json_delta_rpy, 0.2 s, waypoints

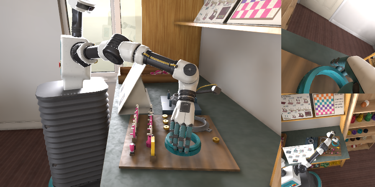R 317 -773 65, 0 0 -100, -63 -78 0, 96, tips 2 -20 118, 22 118 119, 3 111 121, -15 108 119, -29 117 93. Base. Camera -59 -1308 477, 33 88 -34, 93 -36 -2

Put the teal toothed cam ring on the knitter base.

{"arm": {"position": {"x": 9.1, "y": 46.6, "z": 67.1}, "rotation": {"roll": 0.2, "pitch": 0.1, "yaw": -16.2}, "thumb": {"thumb_x": -1.4, "thumb_y": 21.9, "thumb_z": 6.5}, "index": {"index_x": 0.0, "index_y": -0.2, "index_z": 0.2}, "middle": {"middle_x": 0.0, "middle_y": -11.9, "middle_z": 1.7}, "ring": {"ring_x": 1.1, "ring_y": -11.4, "ring_z": 2.4}, "little": {"little_x": 0.2, "little_y": 0.2, "little_z": -0.2}}}
